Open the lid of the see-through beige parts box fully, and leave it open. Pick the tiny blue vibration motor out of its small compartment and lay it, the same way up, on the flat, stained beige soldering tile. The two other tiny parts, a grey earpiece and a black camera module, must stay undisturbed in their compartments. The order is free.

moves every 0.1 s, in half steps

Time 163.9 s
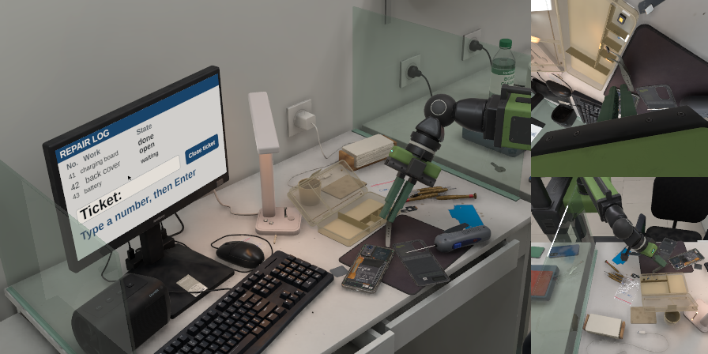C530 R552745622451578461587547485007e607693639

hold
hold
R500500500
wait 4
R500494500e500494500
R500480500e500480500
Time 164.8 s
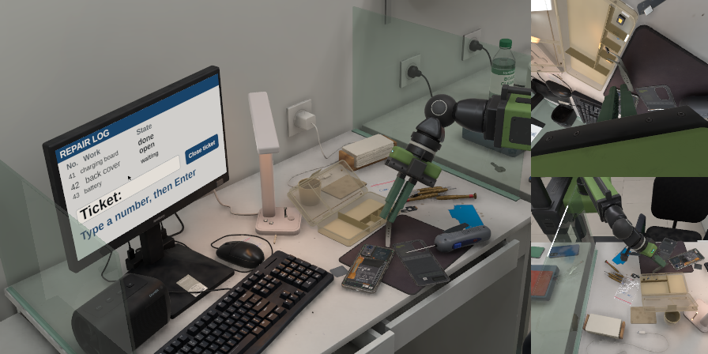C530 R552746623451578461587547485007e608693639

R500462500e500462500
R500442500e501450502
R500430500e504442502
R500428500e505438504
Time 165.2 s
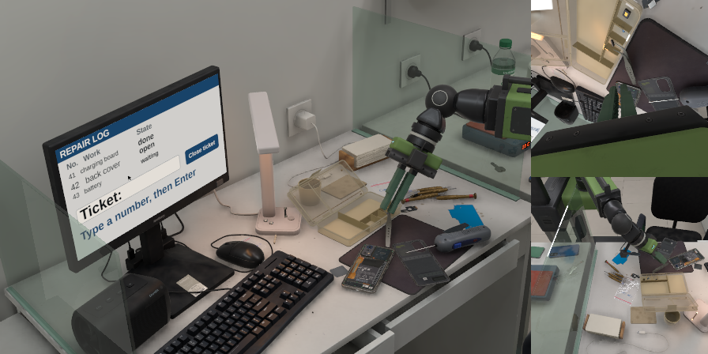C530 R552739623451578461587547485007e608686639

R499432498e500438500
R499446498e495442496
hold
hold
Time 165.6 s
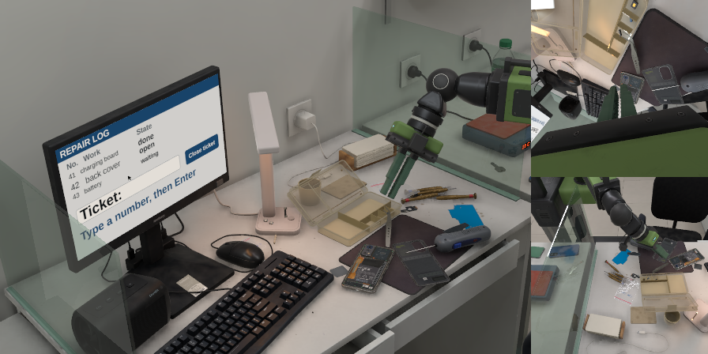C530 R552730623451578461587547485007e608677639

hold
hold
R500504500503500498523
R499530498516502484500
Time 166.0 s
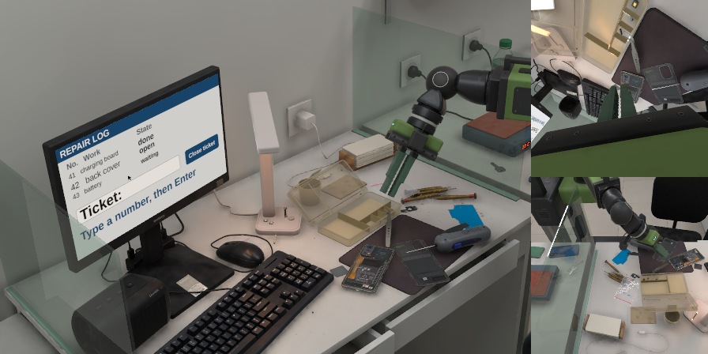C530 R552729623451578461587547485009e607677639

R499554496532504469500
R498568494544504458500
R498566494552504453500
R498556497555506453500
